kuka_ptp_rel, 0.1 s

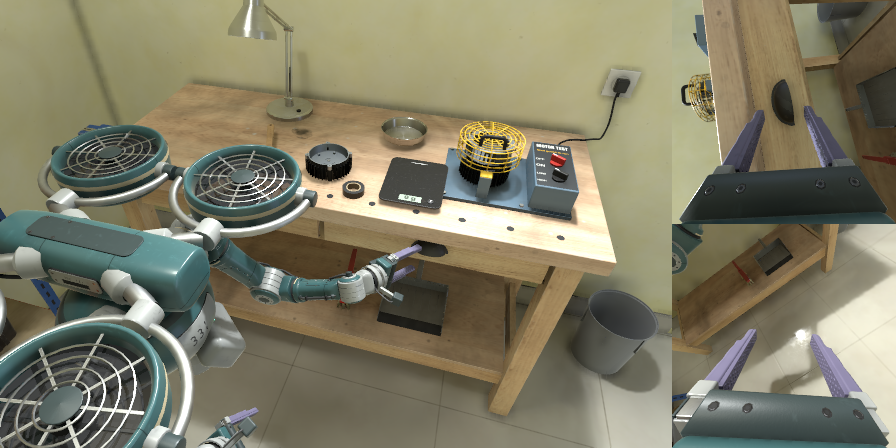R joints 15 49 -23 134 -104 73 4, 274 -73 9, 18 67 -72, 78 -54 -32, 80. L joints 27 14 -2 84 -51 -66 150, 486 446 60, 53 82 -21, -12 -17 -98, 58. Torso joints 349. Camera 526 -406 905, -22 72 -66, 96 29 0

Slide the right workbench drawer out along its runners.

R: PTP_REL {A1 -0.11, A2 0.12, A3 0.09, A4 0.07, A5 0.06, A6 -0.04, A7 -0.02}
L: PTP_REL {A1 1.86, A2 0.93, A3 0.44, A4 -4.41, A5 -0.03, A6 2.58, A7 1.44}
